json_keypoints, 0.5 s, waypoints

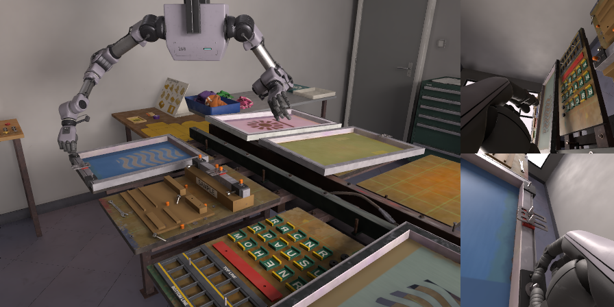R 308 -562 39, -1 0 -100, 96 27 -1, 0, tips 15 35 108, 22 56 110, 5 44 66, -12 41 58, -27 38 54. L 427 413 282, 42 53 -74, -90 36 -26, 96, tips 15 12 123, 26 -105 124, 5 -106 125, -16 -106 122, -40 -102 103. Base. Camera 1821 337 668, -93 -9 -36, -10 100 0
{"right": {"points": [309.5, -562.5, 158.9, 298.4, -564.6, 39.0, 317.7, -559.2, 38.8], "thumb": [15.5, 35.5, 107.9], "index": [21.6, 55.6, 109.5], "middle": [5.0, 43.7, 66.1], "ring": [-11.6, 41.1, 58.0], "little": [-27.2, 38.0, 54.0]}, "left": {"points": [376.2, 350.1, 370.4, 374.9, 434.3, 267.1, 478.9, 392.4, 296.8], "thumb": [15.0, 12.0, 123.1], "index": [25.9, -105.4, 124.4], "middle": [5.0, -106.2, 125.3], "ring": [-16.1, -106.3, 121.7], "little": [-39.7, -102.0, 103.2]}, "base": [0.0, 0.0, 0.000]}

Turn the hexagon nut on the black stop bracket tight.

{"right": {"points": [307.7, -563.0, 159.5, 297.5, -559.2, 39.5, 316.5, -565.4, 39.4], "thumb": [16.5, 43.5, 103.9], "index": [20.6, 46.7, 104.6], "middle": [5.0, 44.7, 62.4], "ring": [-11.6, 42.1, 56.0], "little": [-27.4, 39.7, 50.8]}, "left": {"points": [376.2, 350.4, 370.6, 374.9, 434.7, 267.4, 479.0, 392.8, 297.1]}, "base": [0.2, 0.4, 0.000]}
